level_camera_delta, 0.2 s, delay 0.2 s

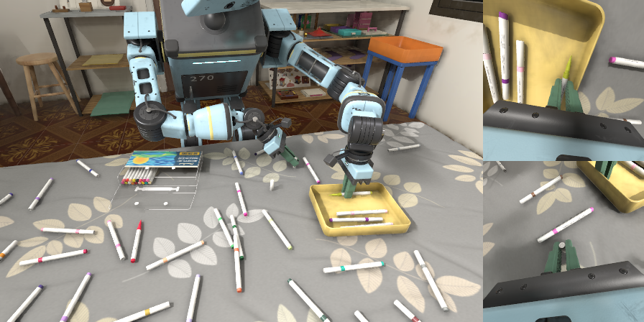R 179 532 771, 71 69 -15, -21 0 -98, 10. L 311 540 618, 0 100 1, -8 -1 100, 10. Base. Camera 993, 0 57 82, 100 0 0

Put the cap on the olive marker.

R500485500500500500491 L496482498499498505490 B500500500
